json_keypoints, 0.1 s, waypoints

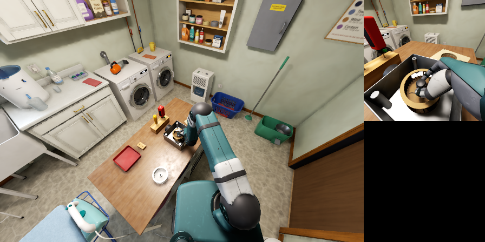R 589 236 74, 21 64 -74, 91 -40 -9, 14, tips 15 26 124, 15 68 125, 6 43 74. Base. Camera 16 178 955, 63 4 -78, 6 -100 0
{"arm": {"points": [562.9, 159.2, 162.2, 573.1, 242.8, 75.0, 604.2, 229.1, 72.1], "thumb": [15.0, 26.2, 124.3], "index": [15.1, 67.5, 125.4], "middle": [6.4, 43.1, 74.0]}, "base": [0.0, 0.0, 0.000]}

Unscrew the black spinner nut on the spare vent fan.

{"arm": {"points": [563.2, 160.4, 163.0, 578.8, 239.9, 73.9, 597.1, 232.0, 72.3], "thumb": [15.9, 35.6, 121.7], "index": [16.1, 57.1, 122.5], "middle": [6.3, 43.2, 72.0]}}
